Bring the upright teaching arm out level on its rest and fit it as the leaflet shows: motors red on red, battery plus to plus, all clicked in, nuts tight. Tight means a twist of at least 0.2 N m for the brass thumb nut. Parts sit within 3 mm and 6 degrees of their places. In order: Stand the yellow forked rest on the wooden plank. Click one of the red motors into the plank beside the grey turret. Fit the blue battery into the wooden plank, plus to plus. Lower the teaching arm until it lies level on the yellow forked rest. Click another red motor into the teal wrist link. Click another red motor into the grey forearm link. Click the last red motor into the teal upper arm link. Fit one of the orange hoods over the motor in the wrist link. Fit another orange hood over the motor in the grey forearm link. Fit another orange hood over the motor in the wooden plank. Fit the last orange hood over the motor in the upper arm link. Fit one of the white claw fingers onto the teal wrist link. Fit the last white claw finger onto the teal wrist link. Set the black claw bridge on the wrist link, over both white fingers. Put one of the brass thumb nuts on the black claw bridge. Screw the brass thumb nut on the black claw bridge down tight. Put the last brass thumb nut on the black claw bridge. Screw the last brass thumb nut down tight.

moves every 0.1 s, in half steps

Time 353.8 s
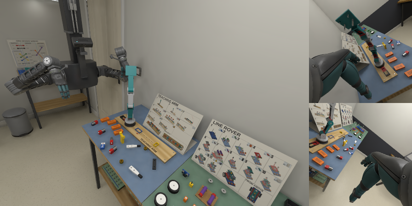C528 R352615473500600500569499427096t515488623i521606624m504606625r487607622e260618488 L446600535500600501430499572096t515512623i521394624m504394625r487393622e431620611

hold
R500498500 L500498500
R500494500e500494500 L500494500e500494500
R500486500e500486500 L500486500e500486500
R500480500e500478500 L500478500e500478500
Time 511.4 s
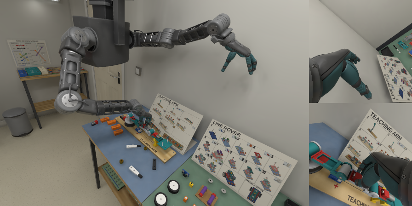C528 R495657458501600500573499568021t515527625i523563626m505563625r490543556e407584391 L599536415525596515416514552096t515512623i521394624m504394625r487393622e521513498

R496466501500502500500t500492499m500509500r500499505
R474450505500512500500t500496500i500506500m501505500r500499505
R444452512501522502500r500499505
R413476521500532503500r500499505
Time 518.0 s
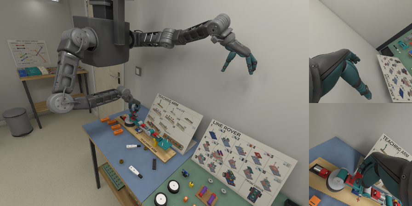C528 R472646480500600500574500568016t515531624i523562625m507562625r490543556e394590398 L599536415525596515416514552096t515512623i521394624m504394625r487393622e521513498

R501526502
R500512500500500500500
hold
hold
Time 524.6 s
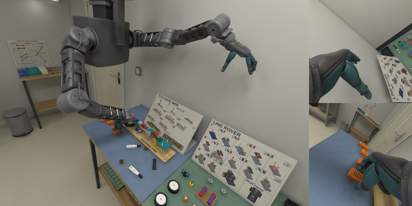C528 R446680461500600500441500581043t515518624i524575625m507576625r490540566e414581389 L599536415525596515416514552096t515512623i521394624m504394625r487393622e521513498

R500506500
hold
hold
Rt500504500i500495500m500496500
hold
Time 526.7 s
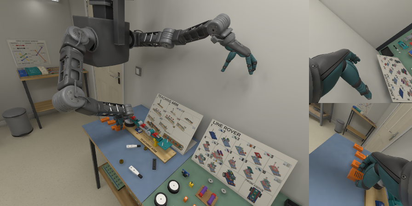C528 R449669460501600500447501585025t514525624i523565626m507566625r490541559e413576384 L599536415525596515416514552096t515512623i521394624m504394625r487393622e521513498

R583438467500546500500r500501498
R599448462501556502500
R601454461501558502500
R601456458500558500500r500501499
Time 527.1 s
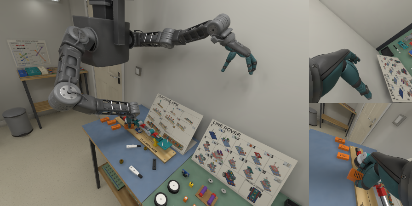C528 R468657452500600500481500598025t514525624i523565626m507566625r490541557e412571380 L599536415525596515416514552096t515512623i521394624m504394625r487393622e521513498

R601456458499558498500e506480488
R603456460500560500500e512482489
R603456460500560500500e514484492
R601456461500558500500e516488495
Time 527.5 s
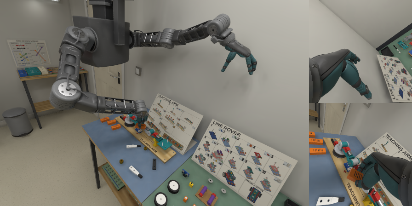C528 R491646443500600500528500596025t514525624i523565626m507566625r490542556e414568378 L599536415525596515416514552096t515512623i521394624m504394625r487393622e521513498

R601456458499558498500e520488497
R603458460499558498500e526490501
R601466461499558498500e529494505
R581498468500548500500e530506513
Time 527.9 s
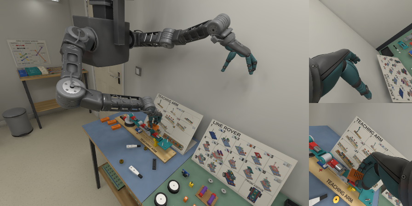C528 R512639435500600500564500577025t514525624i523565626m507566625r490542556e420566379 L599536415525596515416514552096t515512623i521394624m504394625r487393622e521513498

R560532477500536500500e526518521
R532552489499520498500t504526492m499488495r499501500e516522521
R512550496
R499534498
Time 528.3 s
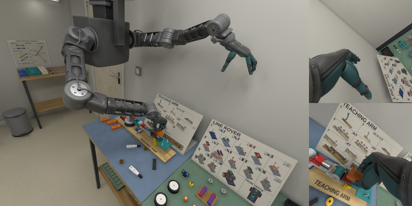C528 R518648432500600500573500568026t515525624i523565626m506566625r489543556e424569382 L599536415525596515416514552096t515512623i521394624m504394625r487393622e521513498

hold
hold
hold
R504510502504502505500
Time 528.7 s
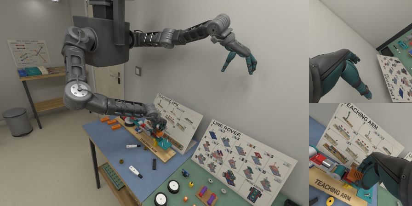C528 R518649432500600500573500568026t515525624i523565626m506566625r489543556e424570383 L599536415525596515416514552096t515512623i521394624m504394625r487393622e521513498

R509520506506502508500
R508526507505502506500
R502526503502500503500
R497518500
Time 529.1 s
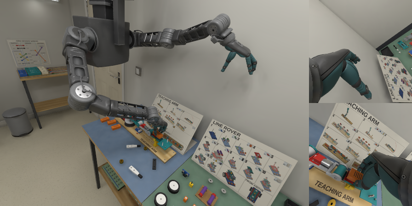C528 R519654433496600503574501568026t515525624i523565626m506566625r489543556e426572386 L599536415525596515416514552096t515512623i521394624m504394625r487393622e521513498

hold
R500500500
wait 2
R502504499497500502500
R502508499496502505500
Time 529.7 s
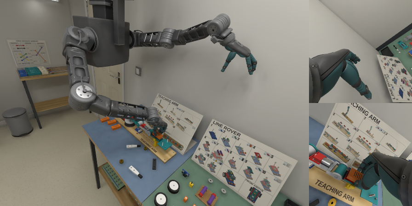C528 R519655433495600501574503568026t515525624i523565626m506566625r489543556e427573386 L599536415525596515416514552096t515512623i521394624m504394625r487393622e521513498

R500512500
R497516500
R496520498
R494524499t503527491m499490497
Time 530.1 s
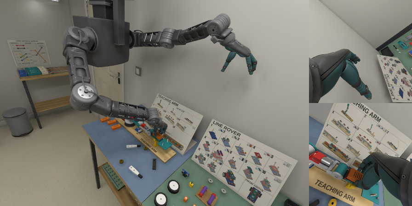C528 R519656433495600502574503567025t515524624i523564625m506565624r489543556e427573387 L599536415525596515416514552096t515512623i521394624m504394625r487393622e521513498

R489530498
R486534498
R488534497
hold
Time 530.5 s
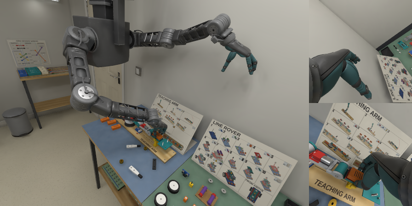C528 R519658433495600502574502567025t515524624i523564625m506565624r489543556e427574388 L599536415525596515416514552096t515512623i521394624m504394625r487393622e521513498

hold
hold
R490516497
R493508498
R496500498
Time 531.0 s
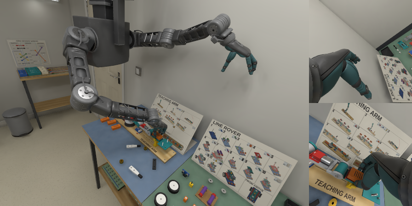C528 R519657433495600501574503567026t515524624i523564625m506565624r489543556e427574388 L599536415525596515416514552096t515512623i521394624m504394625r487393622e521513498

R499494498
R502494499
Rm500489496
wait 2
R500498500t501514497i499493498m500494498
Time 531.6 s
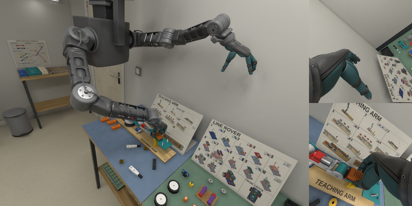C528 R519657433494600501574503567026t515524624i523564625m506565625r489543556e427574388 L599536415525596515416514552096t515512623i521394624m504394625r487393622e521513498

R500502500t499500500i499500500m499500500
R500504500t500498500i500502500m500502500
Rt500497500i500504500m500504500
R500486500t500492500i501511500m500510500r500499502
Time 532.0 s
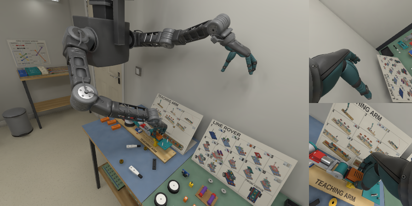C528 R519657433494600501574503567033t515521624i523568625m506568625r489543556e428574388 L599536415525596515416514552096t515512623i521394624m504394625r487393622e521513498

R497466502500498500500m500510501r501498506
R480448510500488500500t500497500r501497507e491474474
R457448523500478500500r500498506
R432468539499464498500r500499504
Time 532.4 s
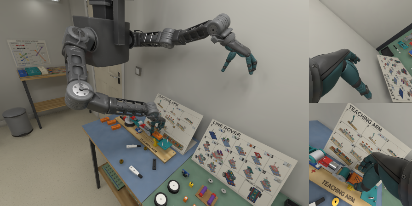C528 R514647436495600500567503575046t515516624i524577625m506577626r490540564e425570383 L599536415525596515416514552096t515512623i521394624m504394625r487393622e521513498

R411494552500452500500t500501500
R401510558502448499500
R401512555502448499500r500500501
R401512555502446499500e481500494
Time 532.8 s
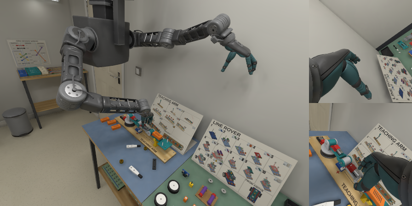C528 R494649447496600498535503594045t515517624i524577625m506577626r490540566e419570381 L599536415525596515416514552096t515512623i521394624m504394625r487393622e521513498

R401512555502446499500e488500497
R403512554502448499500e490504500
R401512555502448499500e492508503
R402512556502446499500
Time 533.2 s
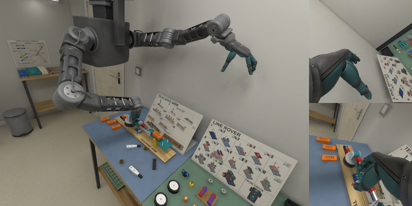C528 R474651459499600498498502600045t515517624i524577625m506577626r490540566e416570380 L599536415525596515416514552096t515512623i521394624m504394625r487393622e521513498

R404512555502446499500
R401512555503448500500
R401512555503448500500
R405520554503450500500
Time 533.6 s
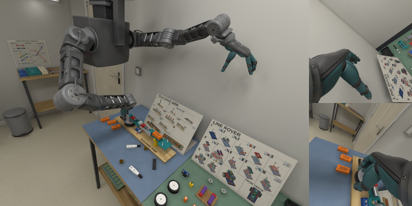C528 R453654470500600499461501592045t515517624i524577625m506577626r490540566e416573383 L599536415525596515416514552096t515512623i521394624m504394625r487393622e521513498

R413530551502452499500
R435546537500464500500e518526527
R460558523500478500500e515524526
R484558509
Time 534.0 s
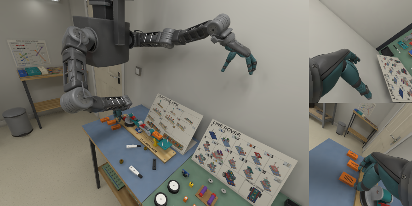C528 R442664477501600499441501581045t515517624i524577625m506577626r490540566e419579388 L599536415525596515416514552096t515512623i521394624m504394625r487393622e521513497

R492548503501498502500
R499528498
R502510499
hold
hold
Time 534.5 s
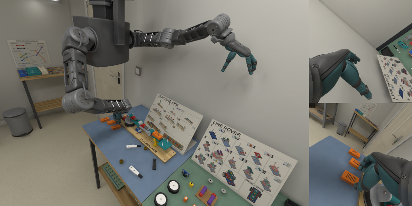C528 R441669477500600500441500581045t515517624i524577625m506577626r490540566e419581391 L599536415525596515416514552096t515512623i521394624m504394625r487393622e521513498

R495512496t500501500i500499500m500499500
R487526492
R484538492
R488542494
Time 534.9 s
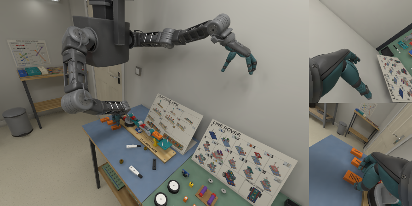C528 R439674476500600500441500581044t515517624i524576625m506576626r490540566e417582391 L599536415525596515416514552096t515512623i521394624m504394625r487393622e521513498

R495540496
R498534497
R502520499
hold
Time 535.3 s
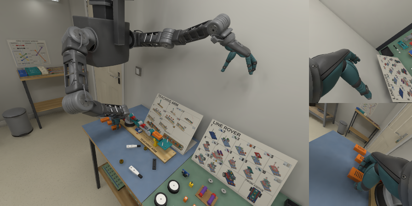C528 R438680475500600500441500581044t515517624i524576625m506576626r490540566e417585394 L599536415525596515416514552096t515512623i521394624m504394625r487393622e521513498

hold
hold
Rt500505500i500495500m501495500
R500500500500498500500
Rt500505500i500495500m500494500
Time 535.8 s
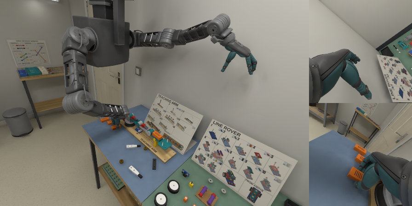C528 R439680475500600500441500581037t515521624i524572625m507572626r490540566e417585394 L599536415525596515416514552096t515512623i521394624m504394625r487393622e521513498

Rt500504500i500495500m500494500
Rt500504500i500495500m500494500
Rt500504500i500495500m500494500
Rt500501500i500499500m500499500
Rt500511498i499495499m500495498r500500499
R500500500t501521494i499491497m499491496r500500497
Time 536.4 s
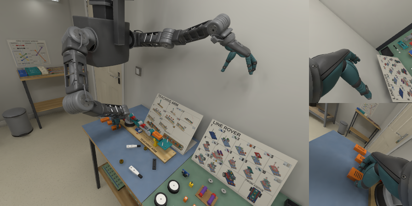C528 R439680476500600500441500580028t515524625i524567626m507567626r490540566e417585394 L599536415525596515416514552096t515512623i521394624m504394625r487393622e521513498

Rt502528490i498487496m499487494
R500490500t503527491r500500497
R500470500t503527491i498486496m499485494r500500497
R508448497499506498500
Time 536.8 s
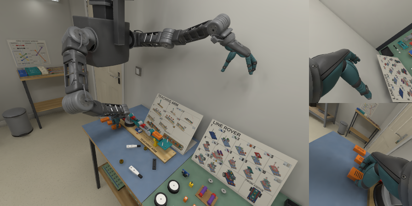C528 R438679476500600500441500580026t515526624i523566625m506566625r490540562e417584393 L599536415525596515416514552096t515512623i521394624m504394625r487393622e521513498

R518428491500514500500r500500497
R541420484500528500500
R567426476500548500500m500486495r500501497
R587436469500562500500e482466466
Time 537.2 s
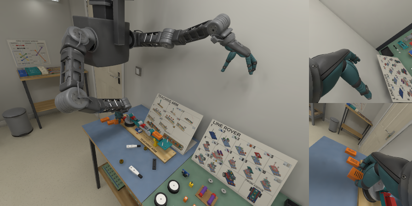C528 R444664473501600500453500588025t515526624i523566625m505566625r490540559e414578386 L599536415525596515416514552096t515512623i521394624m504394625r487393622e521513498

R593444467501568502500
R597446466500568500500t502527491m500486494r500501499
R596448468500568500500
R597448466500570500500
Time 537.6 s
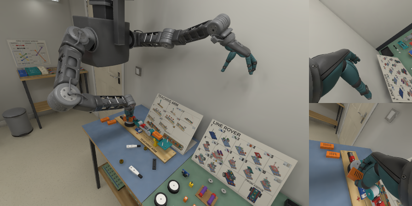C528 R466651466500600500505500600025t515526624i523566625m506566626r490542557e410572381 L599536415525596515416514552096t515512623i521394624m504394625r487393622e521513498

R597448466500570500500r500501499
R597450466500570500500
R596452468500570500500
R585474470500562500500
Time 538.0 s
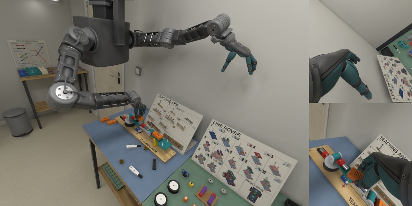C528 R486641459500600500552500585025t515526624i523566625m506566626r490543556e410572380 L599536415525596515416514552096t515512623i521394624m504394625r487393622e521513498

R570510477499550498500
R546540485499532498500
R521550494500516500500
R504540499
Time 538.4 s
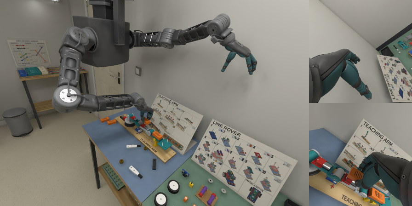C528 R497645455500600500572500569025t515526624i523566625m506566626r490543556e411577384 L599536415525596515416514552096t515512623i521394624m504394625r487393622e521513498

R500520500
R500506500
hold
hold
hold
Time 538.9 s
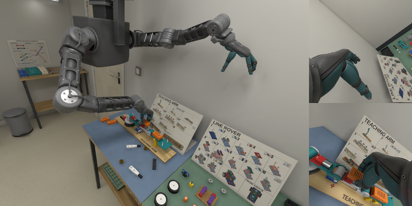C528 R497648455500600500572500569025t515526624i523566625m506566626r490543556e411577385 L599536415525596515416514552096t515512623i521394624m504394625r487393622e521513498

R501512502497498500500
R501524502496496498500
R501530502
R500528500
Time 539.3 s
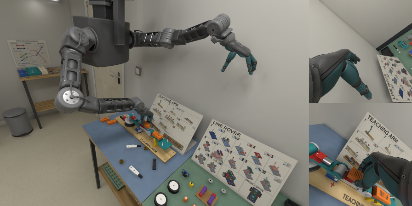C528 R497653455501600499571500570025t515526624i523566625m506566626r490543556e412579386 L599536415525596515416514552096t515512623i521394624m504394625r487393622e521513498

R500518500
hold
hold
hold
R500502500
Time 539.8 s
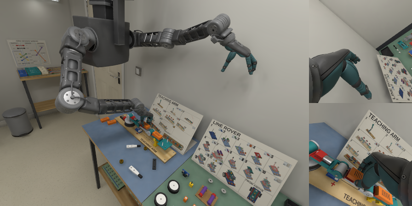C528 R497654455501600499571501570025t515526624i523566625m506566626r490543556e412579387 L599536415525596515416514552096t515512623i521394624m504394625r487393622e521513498

R500506500498500501500
R500512500
R500516500
R497518500
